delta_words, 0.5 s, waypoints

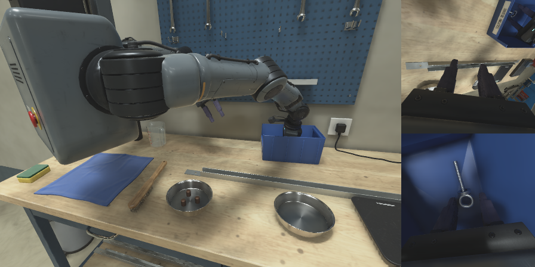R 379 428 813, -3 96 28, 33 -25 91, 42. L 57 248 780, 45 86 -25, 86 -50 -14, 40. Base. Camera 452, -2 38 92, 100 5 0

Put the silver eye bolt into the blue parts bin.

R left 3 up 51 near 15 tipaway 0 open 1 L right 0 tipaway 1 B500500500
